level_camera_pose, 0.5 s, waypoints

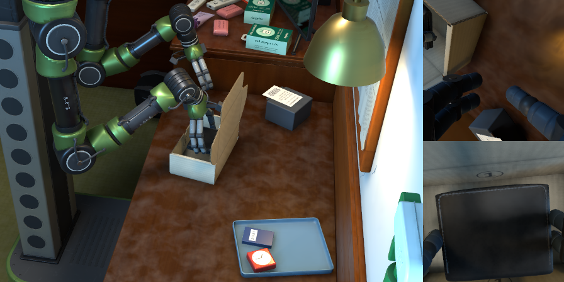R 35 1182 1551, 26 96 -9, -33 0 -94, 102, tips 0 -58 146, 12 61 147, -12 61 147. L 32 1142 1782, 39 76 -51, -1 56 83, 24, tips 0 21 146, 12 -20 147, -12 -20 146. Base. Camera 1955, 3 61 79, 100 -4 0
R509795638526596491467500406102t500500500i500500500m500500500 L508786696539576449499556583024t500500500i500500500m500500500 B500500500

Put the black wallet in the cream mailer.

R509808638526596491467500406087t500515501i500487501m500487502 L508785695540576449499556583025i500499500 B499500500
